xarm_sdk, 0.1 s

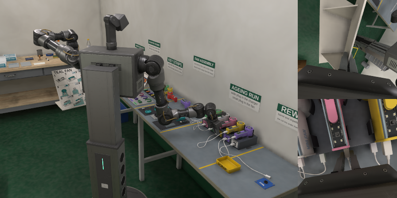R 298 -653 837, 24 -25 -94, -73 -69 0, 17. L 333 416 1197, -31 -39 -87, -54 -67 50, 3. Base. Camera -1431 -696 1782, 88 28 -38, 30 -96 -1
right.set_servo_cartesian([298.2, -653.3, 837.3, -180.0, -20.4, -46.6])
right.set_gripper_position(132)
left.set_servo_cartesian([332.8, 415.9, 1197.2, 149.9, -0.1, -38.8])
left.set_gripper_position(21)
base.move(0.0, 0.0, 0.0)

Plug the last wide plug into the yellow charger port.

right.set_servo_cartesian([296.9, -651.8, 837.4, -179.9, -20.2, -46.7])
right.set_gripper_position(214)
left.set_servo_cartesian([332.5, 416.2, 1197.9, 149.7, -0.2, -38.8])
left.set_gripper_position(3)
base.move(-0.1, 0.0, 0.0)
